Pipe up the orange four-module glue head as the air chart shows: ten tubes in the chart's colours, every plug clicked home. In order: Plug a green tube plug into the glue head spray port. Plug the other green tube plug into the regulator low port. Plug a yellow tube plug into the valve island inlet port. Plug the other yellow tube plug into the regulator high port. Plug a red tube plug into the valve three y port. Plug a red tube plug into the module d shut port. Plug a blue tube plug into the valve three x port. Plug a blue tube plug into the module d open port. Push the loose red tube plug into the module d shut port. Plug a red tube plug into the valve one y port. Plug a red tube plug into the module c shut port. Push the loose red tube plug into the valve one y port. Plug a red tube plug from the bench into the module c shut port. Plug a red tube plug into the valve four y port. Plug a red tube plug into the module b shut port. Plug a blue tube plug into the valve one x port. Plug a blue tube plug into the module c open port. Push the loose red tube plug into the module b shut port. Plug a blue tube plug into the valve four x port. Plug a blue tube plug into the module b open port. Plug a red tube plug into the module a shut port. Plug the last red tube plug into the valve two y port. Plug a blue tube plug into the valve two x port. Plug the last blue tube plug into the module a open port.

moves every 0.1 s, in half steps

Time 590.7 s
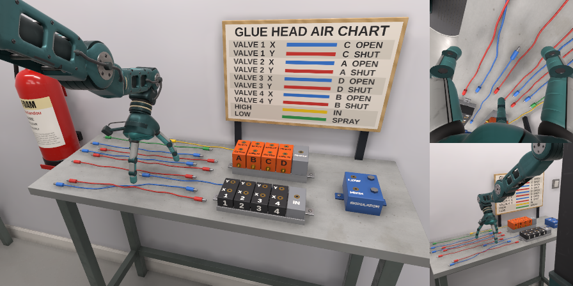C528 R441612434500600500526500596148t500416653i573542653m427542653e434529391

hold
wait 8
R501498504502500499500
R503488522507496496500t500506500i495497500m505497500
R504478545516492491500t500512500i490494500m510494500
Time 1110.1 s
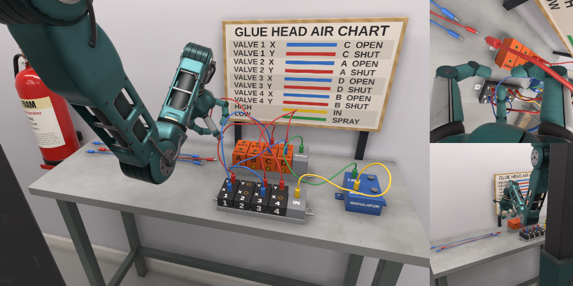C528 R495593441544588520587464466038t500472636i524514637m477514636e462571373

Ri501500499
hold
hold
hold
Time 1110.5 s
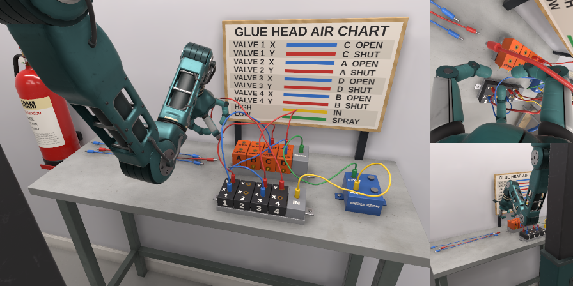C528 R495593441544588520587464466038t500472636i524514636m477514636e462571373

hold
Ri500500501
hold
hold
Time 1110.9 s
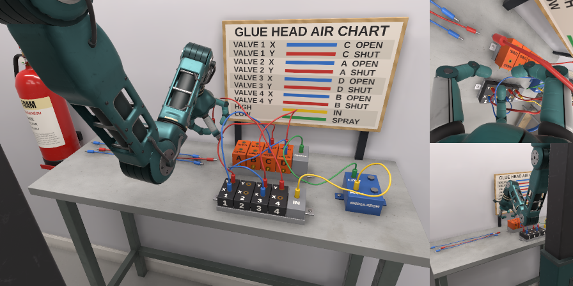C528 R495593441544588520587464466038t500472636i524514636m477514636e462571373

hold
hold
hold
hold
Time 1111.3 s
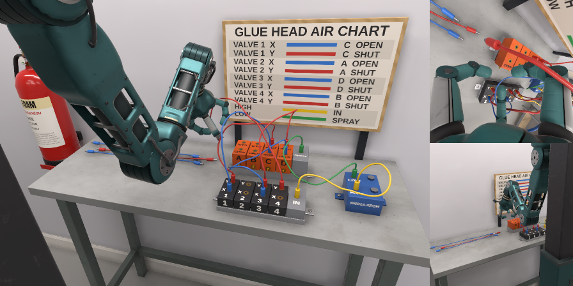C528 R495593441544588520587464466038t500472636i524514637m477514636e462571373

hold
hold
hold
Ri499500500
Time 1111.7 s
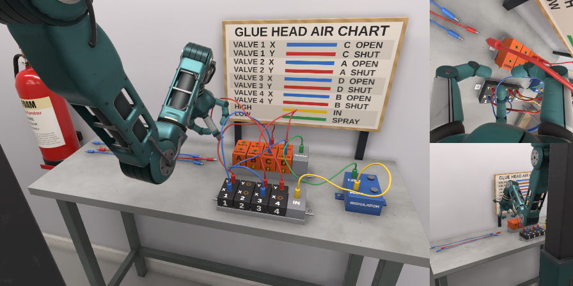C528 R495593441544588520587464466038t500472636i524514637m477514636e462571373

hold
hold
hold
hold
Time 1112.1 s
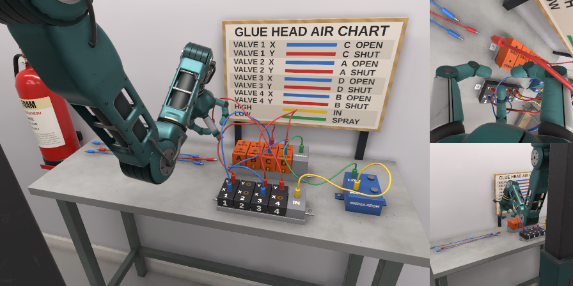C528 R495593441544588520587464466038t500472636i523513636m477514636e462571373

hold
hold
hold
hold
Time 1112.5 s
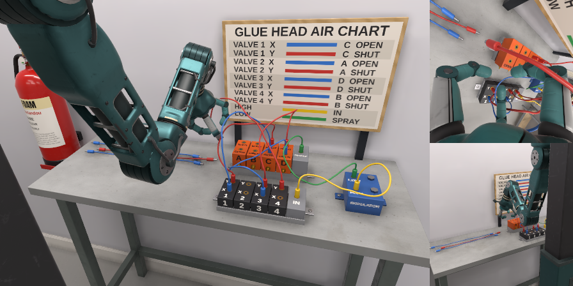C528 R495593441544588520587464466038t500472636i523513636m477514636e462571373

hold
hold
hold
Ri501500500
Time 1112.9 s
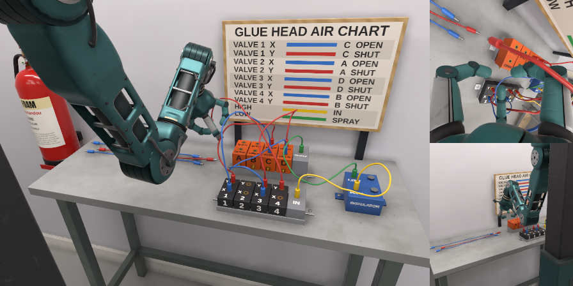C528 R495593441544588520587464466038t500472636i523513636m477514636e462571373

hold
hold
hold
hold
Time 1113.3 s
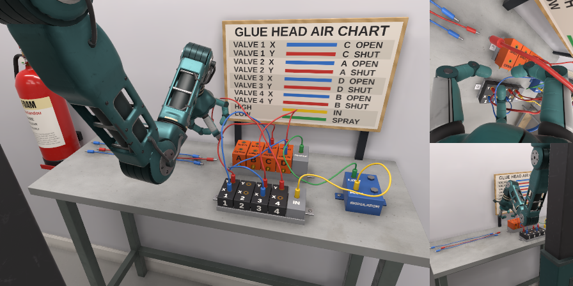C528 R495593441544588520587464466038t500472636i524514637m477514636e462571373

hold
hold
hold
hold
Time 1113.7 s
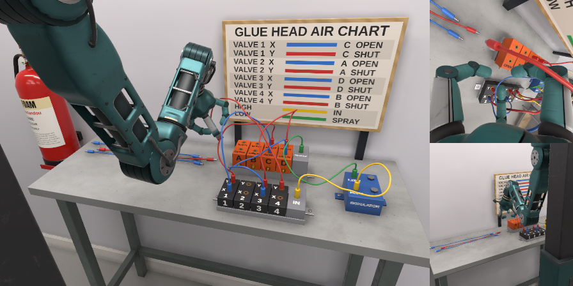C528 R495593441544588520587464466038t500472636i524514637m477514636e462571373

hold
hold
hold
hold
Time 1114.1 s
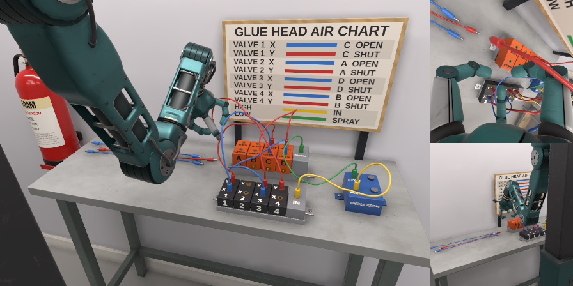C528 R495593441544588520587464466038t500472636i524514637m477514636e462571373

hold
hold
hold
R490506496502502499500
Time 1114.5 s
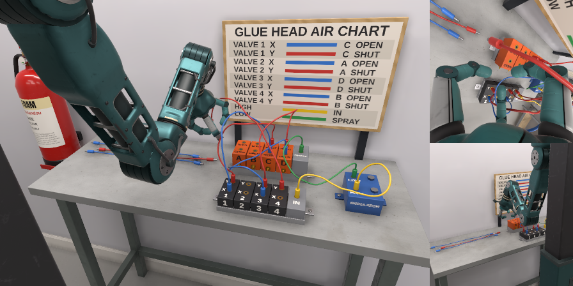C528 R494593441544588520587464466038t500472636i524514637m477514636e462571373

R478512490504502500500
R465522484
R460532482
R452542479
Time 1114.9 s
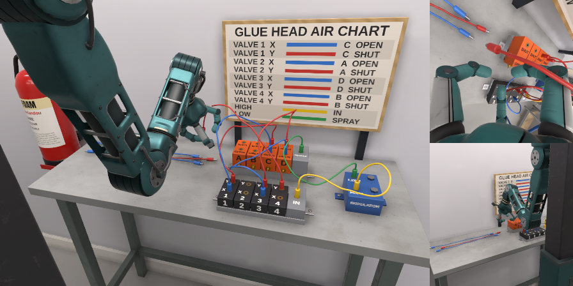C528 R487598438544587521587465464038t500472636i524514637m477514636e457574367

R449550478
R452554479
R457556479
R462554481
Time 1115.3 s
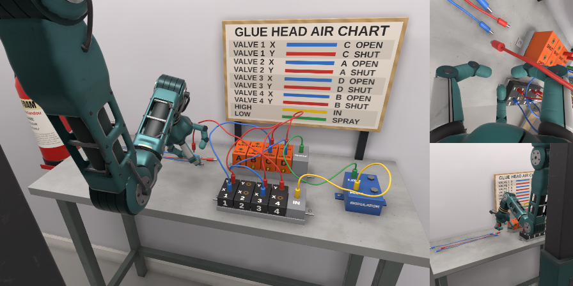C528 R477610434544587521587465464038t500472636i524514637m477514636e452577357

R470548485
R478536490
R486526493500500500500
hold
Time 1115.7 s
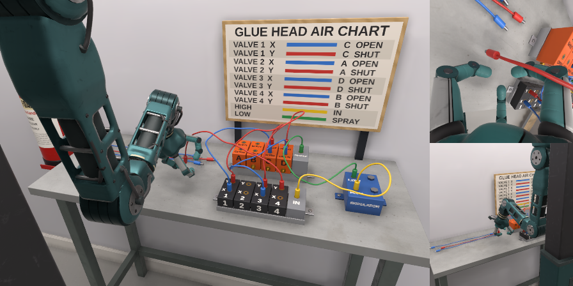C528 R473617432544587521587465464038t500472636i524514637m477514636e450578351

hold
R500500500
hold
hold
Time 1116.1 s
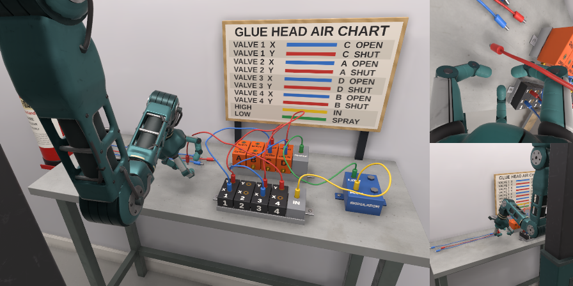C528 R473617432544587521587465464038t500472636i524514637m477514636e450578351

hold
hold
hold
hold
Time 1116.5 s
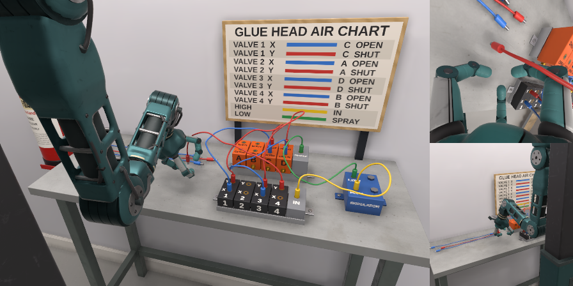C528 R473617432544587521587465464038t500472636i524514637m477514636e450578351

hold
hold
hold
hold
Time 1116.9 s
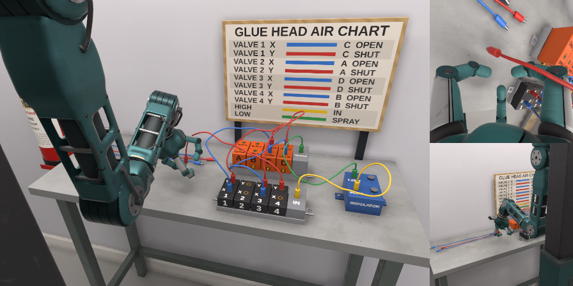C528 R473617432544587521587465464038t500472636i524514637m477514636e450578351

hold
hold
hold
hold
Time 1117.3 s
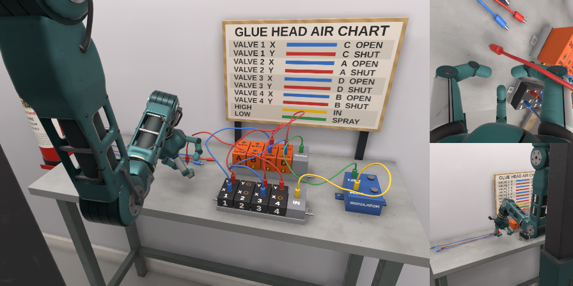C528 R473617432544587521587465464038t500472636i524514637m477514636e450578351

R501510497
R502520495
R501528487
R498528479
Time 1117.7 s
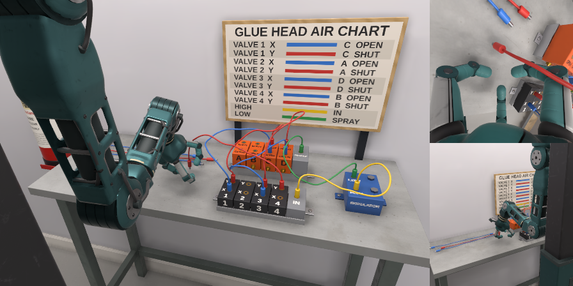C528 R474621430544587521587465464038t500472636i524514637m477514636e449578349

R495524472
R489518470
R482510466
R473500468
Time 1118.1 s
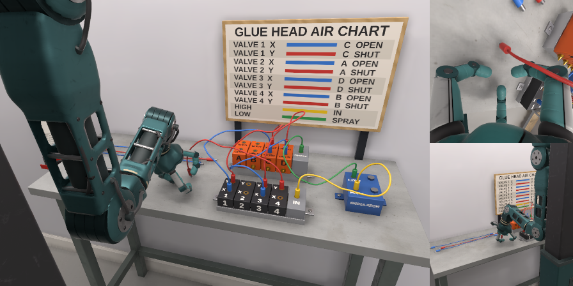C528 R471624423544587521587465464038t500472636i524514637m477514636e448578342

R468490470
R467482477
R478486488
hold
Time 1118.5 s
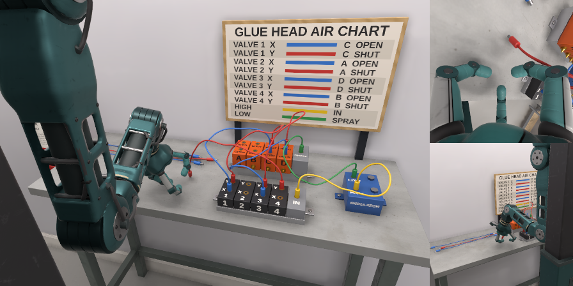C528 R465621420544587521587465464038t500472636i524514637m477514636e447578337

R500500500
hold
hold
R480492510500502500500
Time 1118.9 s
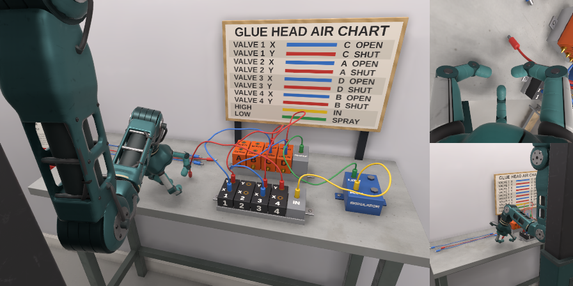C528 R465622420544587521587465464038t500472636i524514637m477514636e447578337

R464482522498510501500t500503500i498499500m502499500
R461470540492530506500t500505500i496497500m504498500
R470464552487552510500
R485460563483566511500t500504500i496497500m504498500
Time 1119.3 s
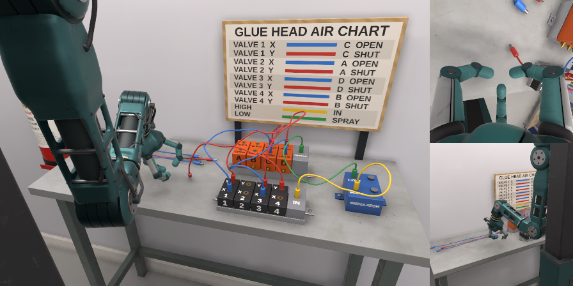C528 R458615428544590504576466445030t500477636i520512637m480512636e448578350

R501462565481570512500t500503500i497498500m503498500
R520472559482570514500t500502498i494497497m506497497
R535486546482570514500t500500501i499499500m501499500
R547510530485562511500t500502499i495497498m504497498
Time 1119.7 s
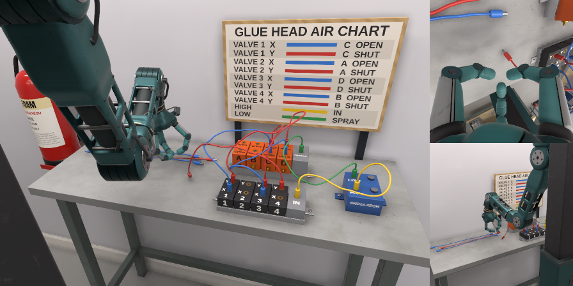C528 R462611438529592472544462419022t500479636i516509635m484509635e449572375

R552532515488550507500t500507496i490494494m510494494
R545544499493528505500t500501500i501501501m499501501
R530540489
R513524490t500496503
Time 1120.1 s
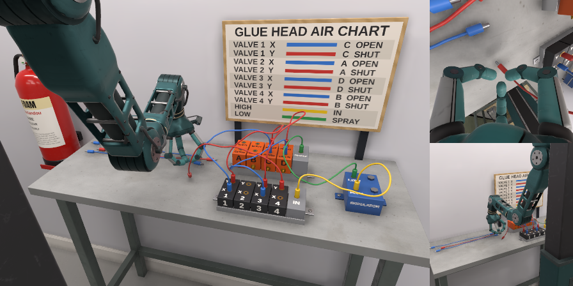C528 R470619438520591464531459414020t500481636i515509635m485509635e453570379

R504510494
hold
R500500500
R500500500502502499500t500501500
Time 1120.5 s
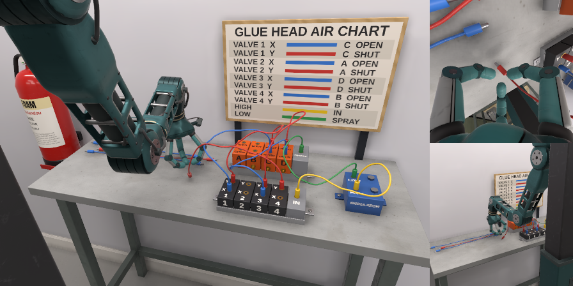C528 R470619438521591465531459414023t500480636i517510636m483510636e454570378

R502506495506508498500t500503499i497498499m503498499
R502512490510514498500t500502500i499499500m501499500
R504516488513518499500t500503499i497498498m503498498
R504518488513518499500t500500501i500500501m500500501
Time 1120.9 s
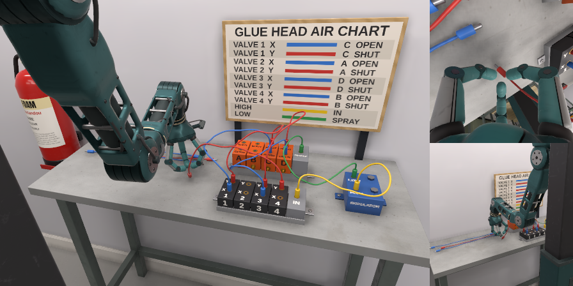C528 R471621436519593468523464409019t500482636i516509636m484509636e453572374

R505520491508512499500
R506520493
R504516494t500499500
R500512496
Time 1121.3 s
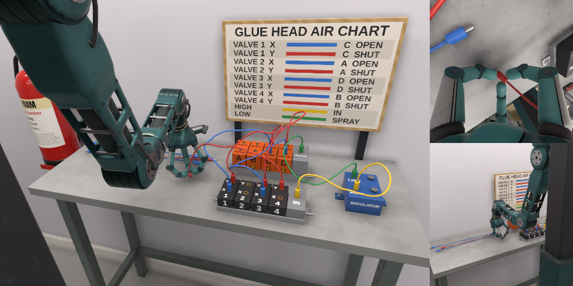C528 R472626434518594471518467407020t500482637i516509637m484509637e453573370

hold
R500502500
hold
Rt500505500i495497500m505497500
hold
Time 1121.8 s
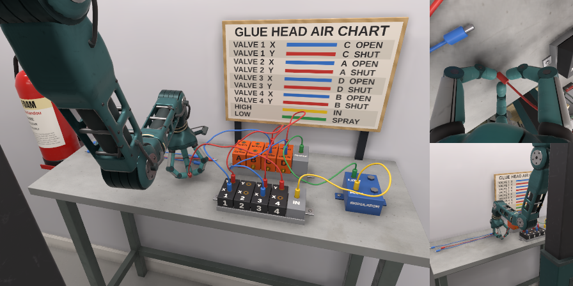C528 R472626434518594471518467407019t500482637i515509637m485509637e453573370

Rt500505500
Rt500500499i499499499m501499499
Rt500502498i495497496m505497496
Rt500505496i492495493m508495493
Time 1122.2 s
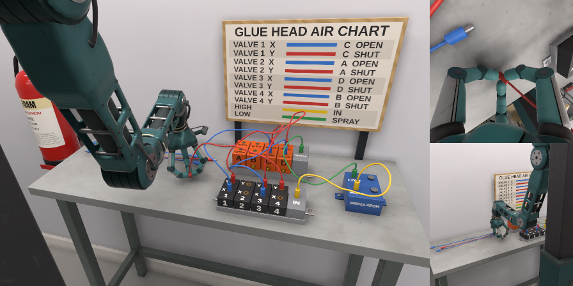C528 R472626434518594471518468407012t500486636i512507637m487507637e453573370

Rt500507496i489494492m511494492
hold
Rt500502498i490494492m511494492
Rt500501500
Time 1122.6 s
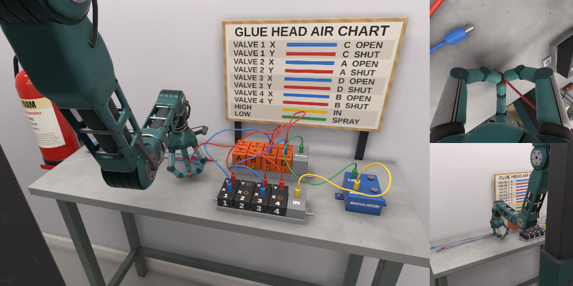C528 R472626434518594471518468407008t500491632i512507636m488507636e453573370

Ri489494492
Ri489494492
Rt500500501m511494491
Ri489495492
Rt500499502i489495492
